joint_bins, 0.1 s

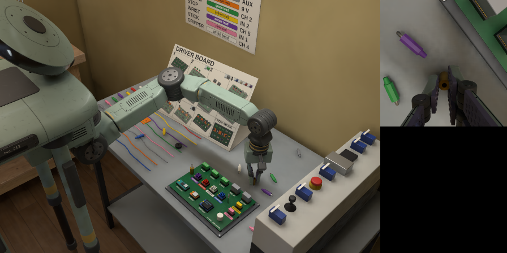R joints 1 106 92 86 74 89 44, 631 -399 35, 0 -1 -100, -76 65 -1, 11. Torso joints 616. Base. Camera -127 -913 995, 51 58 -63, 74 -67 0

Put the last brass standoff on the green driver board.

128 128 128 128 128 128 128 0 128 128 128 128
